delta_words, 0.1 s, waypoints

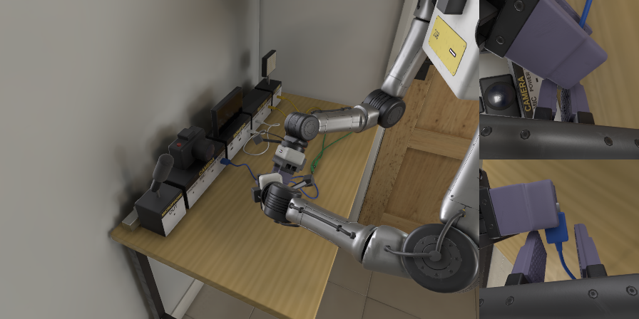R 93 634 689, -40 76 -51, -19 48 86, 35. L 52 629 674, -19 48 86, 11 88 -47, 9. Base. Camera 1493, -1 62 78, 100 2 0

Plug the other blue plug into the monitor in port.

R right 1 down 1 away 1 tipaway 0 close 35 L down 1 away 1 tipaway 0 close 9 B500500500
